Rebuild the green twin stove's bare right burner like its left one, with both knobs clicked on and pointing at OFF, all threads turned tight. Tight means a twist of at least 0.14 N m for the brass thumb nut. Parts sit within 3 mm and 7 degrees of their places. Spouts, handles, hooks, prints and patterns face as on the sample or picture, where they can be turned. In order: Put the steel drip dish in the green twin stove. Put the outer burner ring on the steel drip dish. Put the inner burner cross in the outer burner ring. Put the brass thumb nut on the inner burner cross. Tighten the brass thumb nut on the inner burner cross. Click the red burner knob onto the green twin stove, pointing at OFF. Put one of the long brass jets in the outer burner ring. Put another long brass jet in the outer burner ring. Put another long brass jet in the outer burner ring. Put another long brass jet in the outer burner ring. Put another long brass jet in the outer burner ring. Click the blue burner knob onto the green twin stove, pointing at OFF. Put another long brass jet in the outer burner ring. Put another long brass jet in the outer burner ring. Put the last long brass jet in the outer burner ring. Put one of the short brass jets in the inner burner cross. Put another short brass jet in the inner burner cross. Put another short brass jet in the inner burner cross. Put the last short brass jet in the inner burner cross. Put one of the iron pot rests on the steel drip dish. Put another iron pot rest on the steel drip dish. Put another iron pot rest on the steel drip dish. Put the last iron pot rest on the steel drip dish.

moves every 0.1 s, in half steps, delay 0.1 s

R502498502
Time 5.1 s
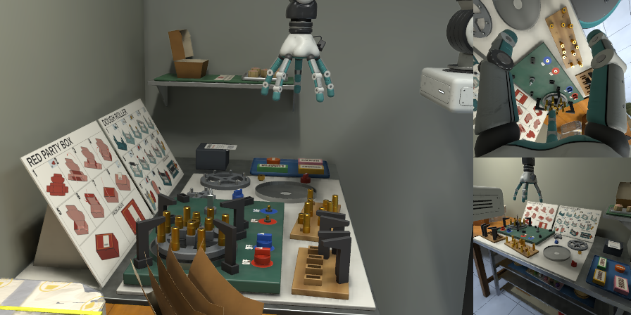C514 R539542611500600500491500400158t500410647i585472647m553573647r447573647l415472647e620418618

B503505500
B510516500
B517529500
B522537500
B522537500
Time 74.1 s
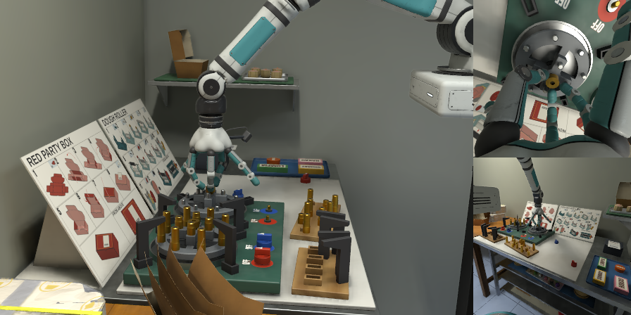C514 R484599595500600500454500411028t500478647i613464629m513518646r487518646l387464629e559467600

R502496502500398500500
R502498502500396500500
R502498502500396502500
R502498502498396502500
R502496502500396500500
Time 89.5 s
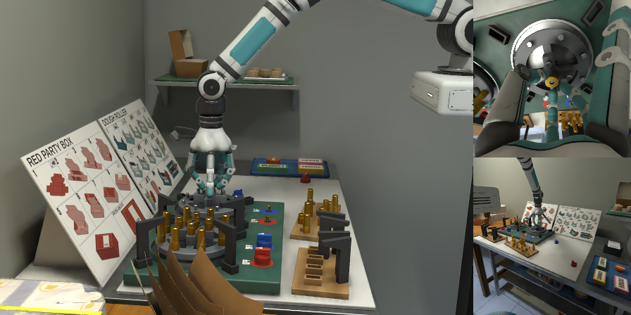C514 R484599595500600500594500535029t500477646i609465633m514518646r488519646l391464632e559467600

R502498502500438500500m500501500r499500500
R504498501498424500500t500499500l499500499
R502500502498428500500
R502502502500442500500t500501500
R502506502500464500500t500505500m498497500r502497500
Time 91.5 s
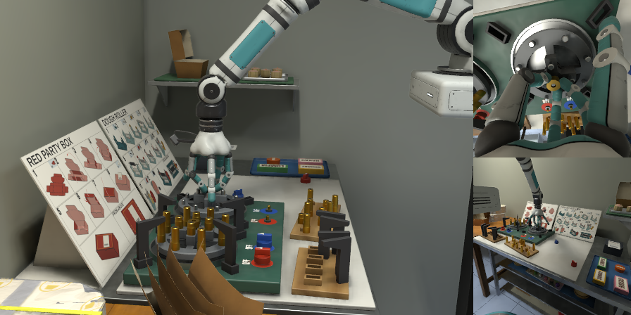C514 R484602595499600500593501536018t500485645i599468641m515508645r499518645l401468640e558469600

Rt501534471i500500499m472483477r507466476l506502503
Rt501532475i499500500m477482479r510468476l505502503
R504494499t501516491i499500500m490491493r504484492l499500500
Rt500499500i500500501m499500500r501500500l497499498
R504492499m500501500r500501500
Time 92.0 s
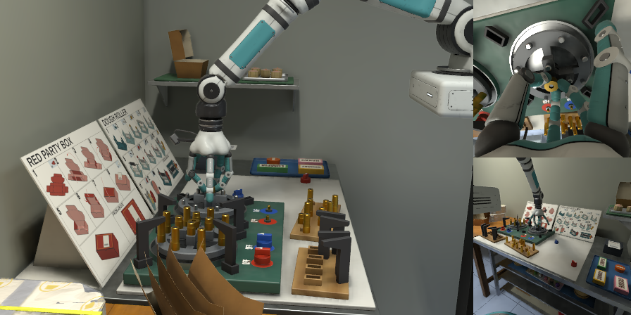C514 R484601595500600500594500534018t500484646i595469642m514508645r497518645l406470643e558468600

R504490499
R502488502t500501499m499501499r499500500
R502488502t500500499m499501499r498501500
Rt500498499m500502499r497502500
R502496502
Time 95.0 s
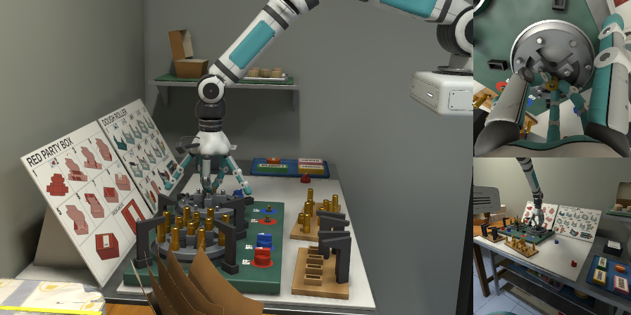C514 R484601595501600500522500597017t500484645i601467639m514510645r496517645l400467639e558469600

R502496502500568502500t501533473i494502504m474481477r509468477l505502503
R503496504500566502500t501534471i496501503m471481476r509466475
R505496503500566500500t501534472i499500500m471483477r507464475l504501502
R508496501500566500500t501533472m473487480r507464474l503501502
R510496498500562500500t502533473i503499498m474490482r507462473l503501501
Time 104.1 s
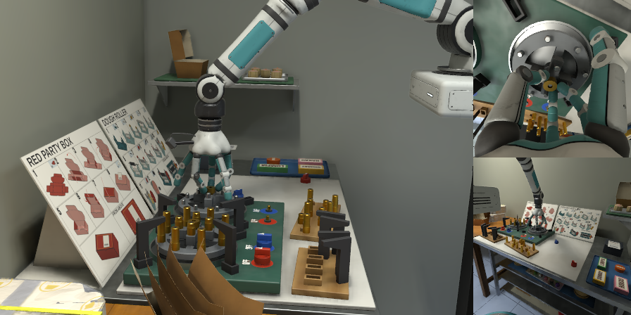C514 R483601596500600501565499576025t500479647i589471645m510515645r489519647l411471645e558469600

hold
Rm503503501r501499500
Rm502503501
hold
Rm502503502
hold
Rm502504502
R502498502
R502496502
Rm501504502
hold
Rm501504502
R503498504m501504502
R503498504500490500500
R504498501500472500500
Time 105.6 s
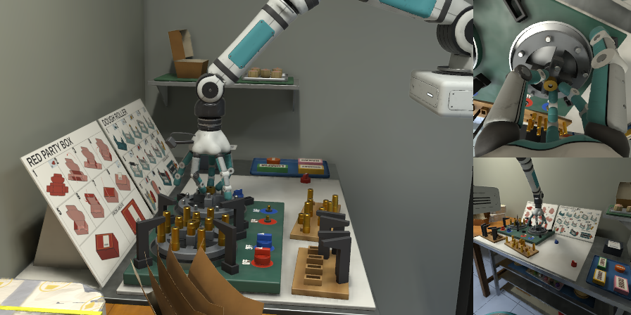C514 R483601596500600500565499576027t500478647i589471645m512516646r489520646l411471645e558469600

R504498501500456500500
R504498501500450500500
R504498501500450500500m503503502
R502498502498450502500m504503503
R502498502498450500500i503499499m502501501l497499499
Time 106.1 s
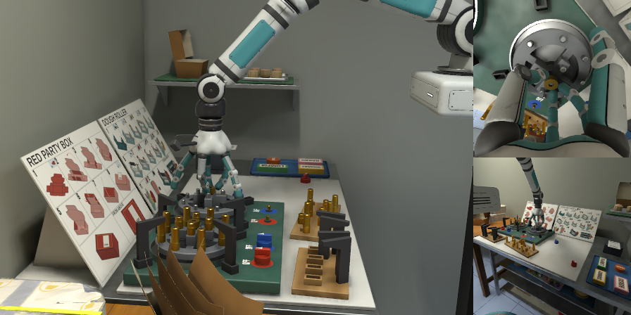C514 R484601596500600501534499594028t500478647i589471645m512518647r489520646l411471645e558469600

R504498501500450500500m500498499
R504498499500450500500
R504498499500460500500
R502498500500478500500m499499499
hold
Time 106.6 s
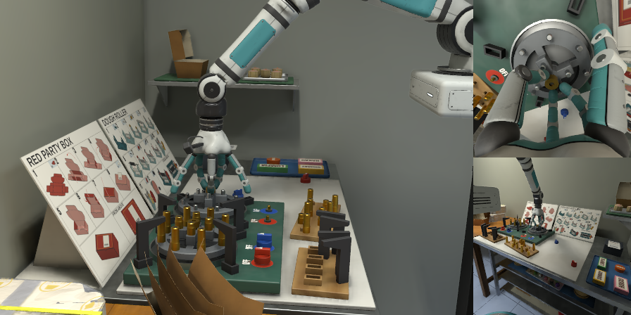C514 R484601595500600500490500600028t500478646i592470644m513518647r489520646l408470644e559468600

Rt500499500
hold
hold
Rt500498501
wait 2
Rt500502500i521494485m499498500r500497500l479493485
Rt500504500m498497500r501495500
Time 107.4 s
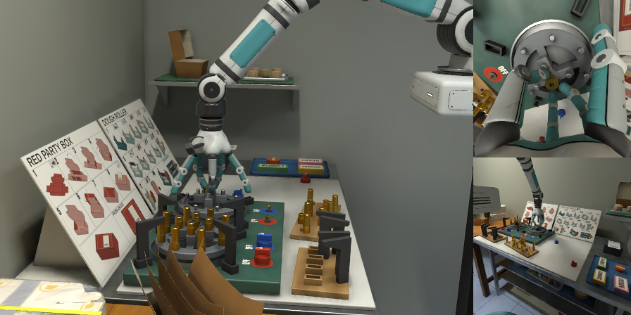C514 R484601595500600500487500599028t500478646i592470644m512517646r489520646l408470644e559468600

Rt500505500
Rt500505500m498497500r502496500
Rt500501500m501500500r500499500
Rt500505497i500499500m498497498r502496498l501500500
Rt500510494i497501503m495493495r505493495l504501503
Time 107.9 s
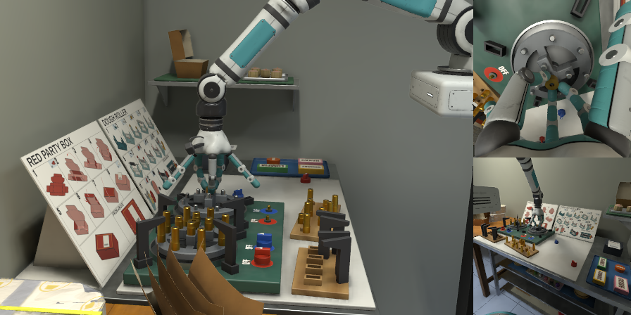C514 R484601595500600500487500599022t500481647i612464630m511515647r489516647l387463629e559468600

Rt500511493i493502506m494492495r506492494l506502505
Rt500509495m496494496r504494496l506502505
Ri493502506m496494497l506502505
Ri494502505l506502505
Ri494502505l506502504
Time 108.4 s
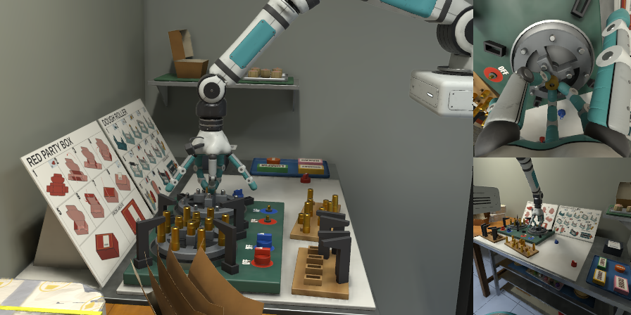C514 R484601595500600500487500599020t500482646i605466636m511514646r490515646l395466636e559468600

Rl506502504
Rm495494496r504493496l506502504
Rt500509495l507502504
Rt500510495l507502504
Rm495493496r505493496l506502503
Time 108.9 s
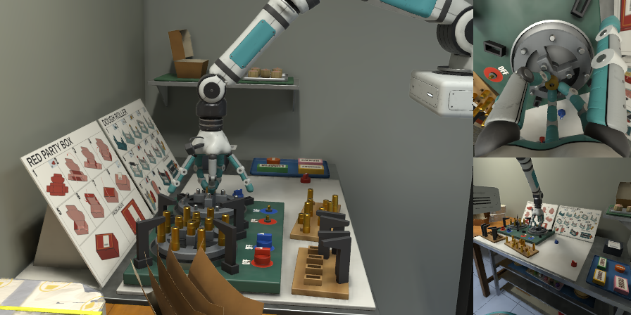C514 R484601595500600500487500599020t500482646i600467640m510514646r490515646l404469642e559468600

Rl505502502
hold
Rr505492496l502501501
Rt500511494
R502496502500502500500m494492495r505492495
R502496502500508500500t500512494
R502498502500514500500r506492495
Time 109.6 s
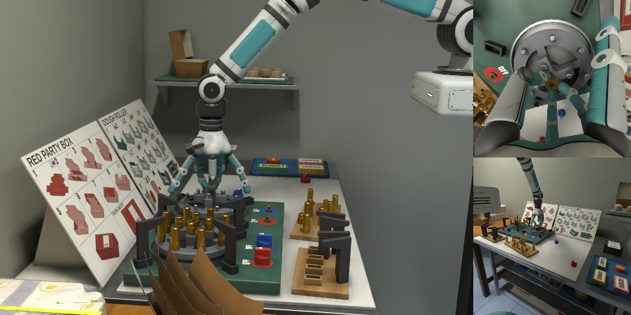C514 R484601595500600500488500599020t500482646i600467640m511514646r490515646l411471645e559468600

R502498502500518500500
R502496502500518500500t500512493m493492495r505491495
R502496502500518500500
R502498502500518500500
R502498502500512502500
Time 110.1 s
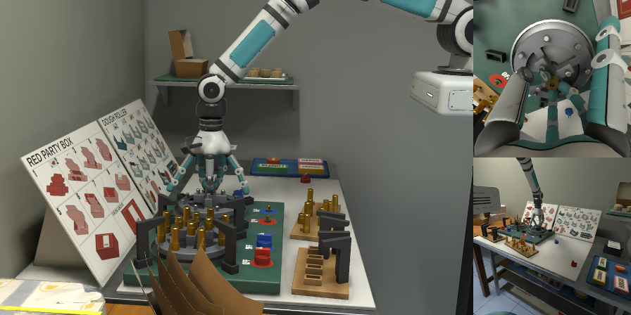C514 R484601595500600500502500600020t500482646i600467640m512513646r491515646l411471645e559468600

Rm491493495
R502496502500502500500
hold
hold
Rt500509496m492495496r503491496
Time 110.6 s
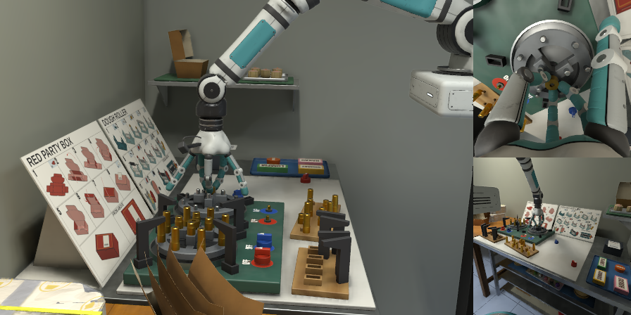C514 R484601595500600501508499600020t500482646i600467640m512513646r491516646l411471645e559468600

Rt500504498m497498498r501497498
Rt500499500m501500500r500501500
Rm500501500
Rm500501500r499500500
Rt500499500m500501500r499500500
Rm501502500r499501500
Rt500499499
hold
Rt500499500i505499496m500501500r499501500l491497495
Ri507498495m499502500r498501500l487496492
Rt500499501i510497492l487496492
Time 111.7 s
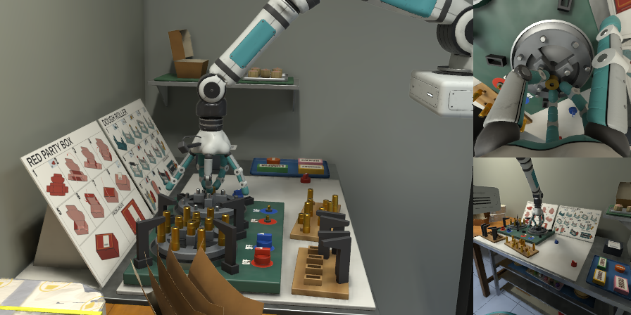C514 R484601595500600501508499600026t500479646i601467639m514516646r489518646l407470643e559468600

Ri508497493r498500500l488496492
hold
Rt500499500l494498495
R502496502t500498500l496499497
R505476503
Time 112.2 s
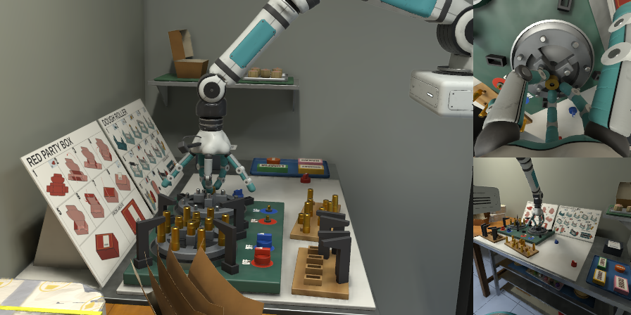C514 R484601595500600501508499600028t500479646i611464631m513518646r487518646l392465633e559468600

R508454509500498500500t500500501i502499498m499499500r500499500l495498496
R526450534500488500500t500504500m497497500r502496500l497499497
R547464565502478498500
R560484586504474497500t500503499m498498499r502498499
R565504591506472497500t500501500m500499500r501500500
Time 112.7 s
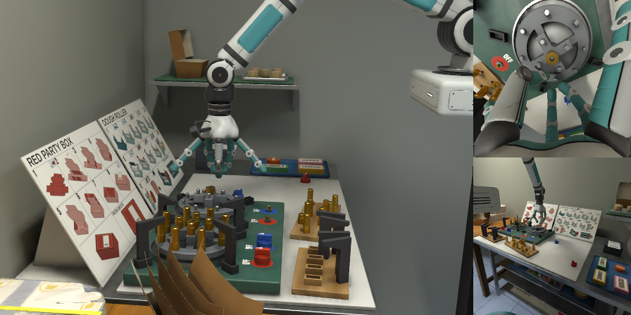C514 R491592604500600502497499600022t500481646i612463629m511515646r489515647l388464630e563459603

R567514593505470495500t500502499m499499499r501499499
R567514593505468495500t500506497i497501503m497495498r503495498l502501502
R565514593503470495500t500510494i494502505m494492495r506492495l505501504
R567514593503470495500t500510495m494492495r506492495l506502505
R567514593505470495500t500495503i502500498m502503502r498503502l498499499
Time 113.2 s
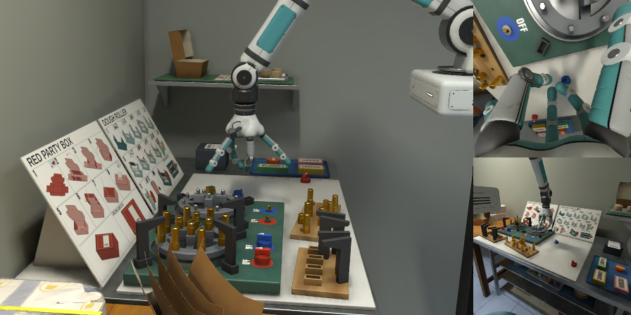C514 R508596629503600506470496595008t500489642i609464632m507510643r493510643l390464631e567452615

R567512593505470495500t500496503i503499498m501502502r499502502l498500499
R567514593503470495500t500492505i505499496m504506504r497506504l496499497
R567514593503470493500
R567514593505470493500i501500499
R567514593505470493500i502499498
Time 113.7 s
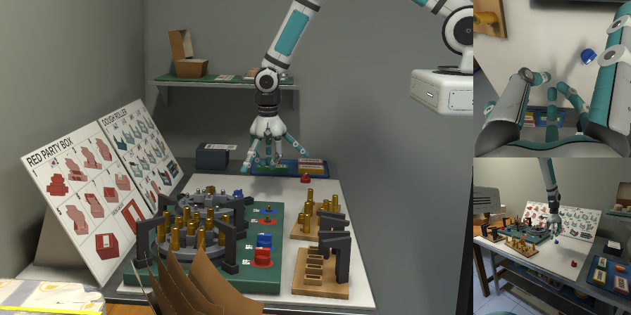C514 R526600654505599510444495583018t500483646i611464631m510513646r490514646l388464630e572450628

R567514591503470493500m500501500
R567514591503470493500
R567516591505472493500i501500499
R565514591505472493500
R565514591503470493500
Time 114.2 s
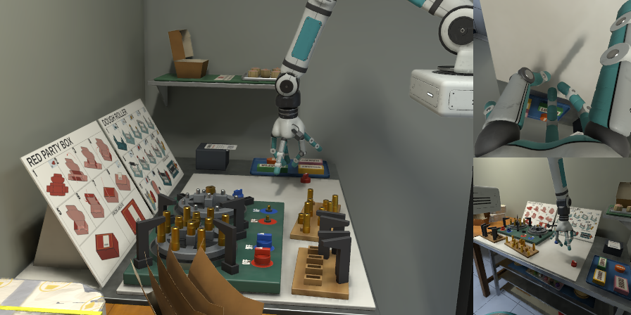C514 R544604679508599515423497564019t500482647i613463629m510514646r490514647l387464629e578452643

R565514591503470493500
R555522576503476493500
R541530556503482493500
R523530529
R508526509
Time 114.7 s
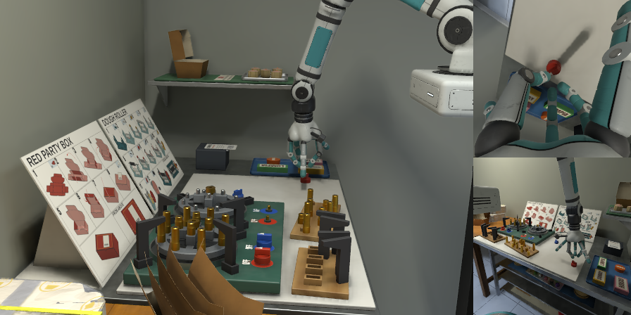C514 R558611699510598518411501545019t500482647i613463629m510514646r490514647l387464629e584457657

R502518498
R500512498
hold
hold
hold
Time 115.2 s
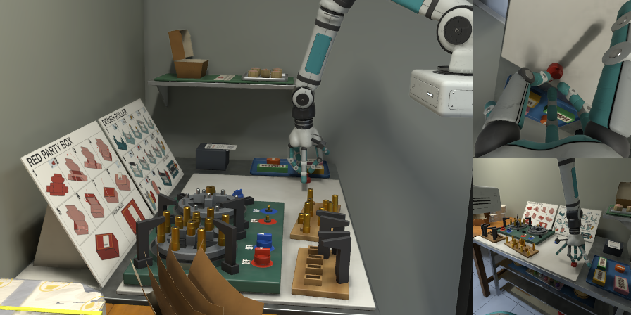C514 R558615699510598518411501545019t500482647i613463629m510514646r490514647l387464629e583461659

hold
hold
R501498496
hold
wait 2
R502514500
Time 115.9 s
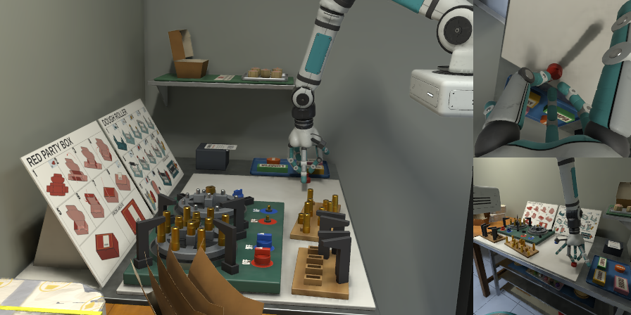C514 R558615699510598518411501545019t500482647i613463629m510514646r490514647l387464629e583461658

R502526500500500502500t500502500m499499500r501499500
R502522500t500505500m497496500r503496500
R502510500t500505500
Rt500505500m497496500r503496500
Rt500501500m497496500r503495500
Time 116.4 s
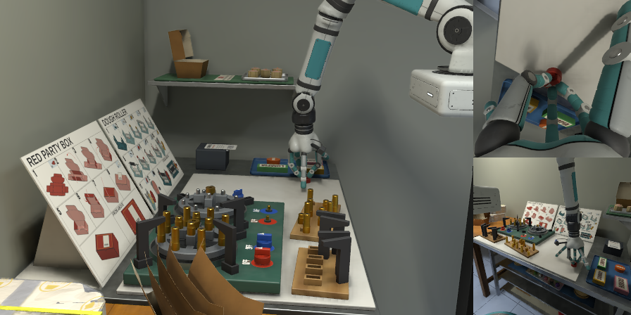C514 R558619699509598518411500545012t500486647i613463629m508511646r492511647l387464629e582464660

Rm497496500
Rm498497500r500499499
Rt500512493i497501502m495494495r506493494l501500501
Rt500522486i494502505m491488489r511486488l504501504
R502496498t500528480i494502505m487482484r515481483l506502505
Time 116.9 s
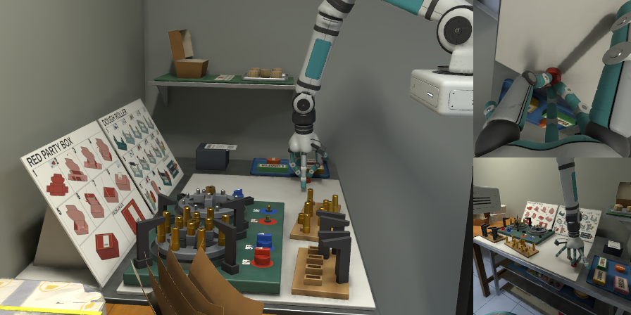C514 R558619699509598518411500545007t500487647i611464630m506509647r493509647l388464630e582464660

R502476500t500526482i494502505l507502506
R501450496500498500500i494502505r513480484l506502505
R497426482498492500500i494502505l506502505
R490418463498482498500t500524483i494502504l506502505
R481440432496468499500i494502504
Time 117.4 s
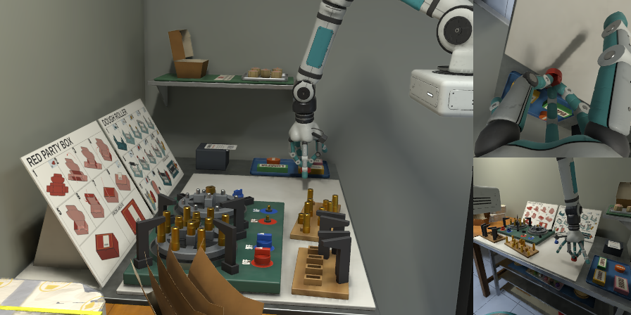C514 R557608697508598518409500541005t500489646i603467638m506509646r494509646l397466637e584456657

R473470407494458499500i493502504
R469488396492452499500i493502504
R469494394492450499500i493502504
R469494394494450501500i494502503
R471496393494450501500
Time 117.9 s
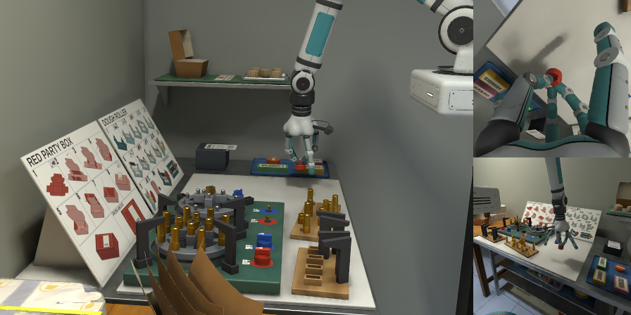C514 R549601671503599515400502501005t500489646i593470643m506509646r494509646l400468640e582446642

R471496393494450501500
R469496396494450501500
R469496396496450503500
R469496396496450503500
R471494393496450503500
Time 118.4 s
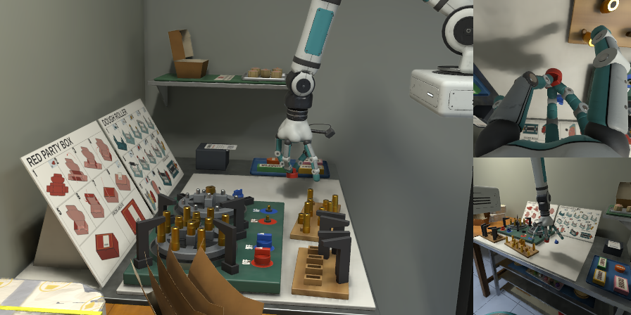C514 R540600643495599511410501456005t500489646i590471644m506509646r494509646l400468640e577443627

R469494394499450504500
R471496395499448504500i499500501m488481485r512479484
R471496395499448504500
R469496396501450504500
R471496395501450506500
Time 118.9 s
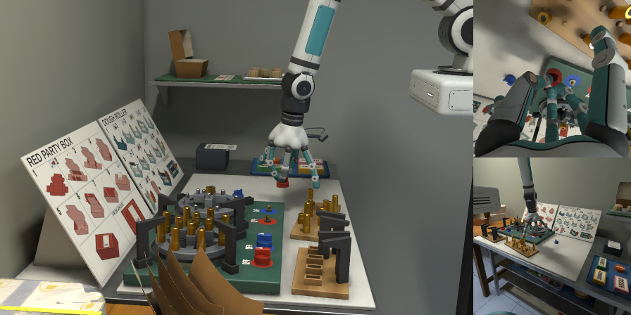C514 R531599614488599507441498419005t500489646i590471645m506509646r494509646l400468640e575442610

R471496395501450506500
R469496398503452506500
R472498403503454506500
R476504413503458506500
R485520446501472504500
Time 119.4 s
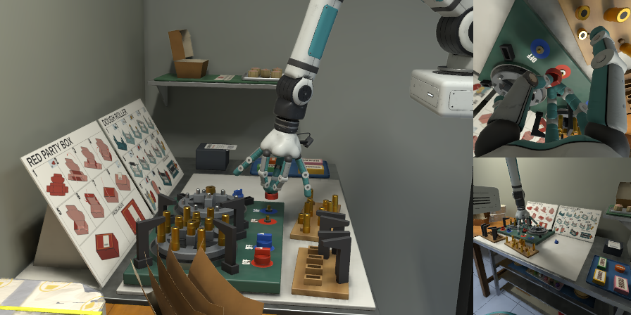C514 R522599586481598503482500402005t500489646i589471645m505509646r494508646l400468640e574443593

R495532479
R502528498498498502500
R502518502
R505510503
R503508504
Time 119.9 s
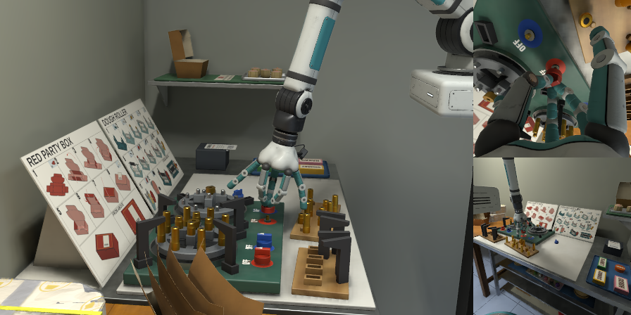C514 R520605581479598502491500400005t500489646i589471645m505509646r494508646l400468640e571449589

R502504502r511479483
hold
hold
hold
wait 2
R503498506
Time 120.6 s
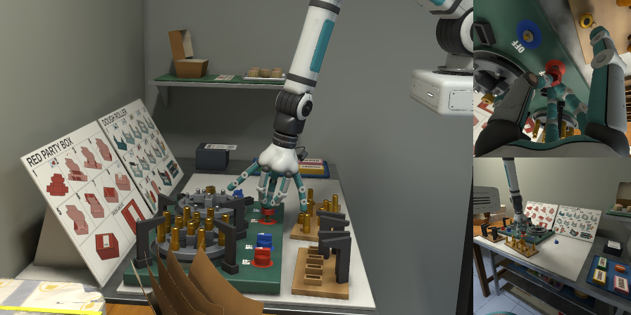C514 R520606581479598502490500400005t500489646i589471645m505509646r493508646l400468640e570450588

hold
hold
hold
R502502502
R502506502m489481485r511478484
R502510502
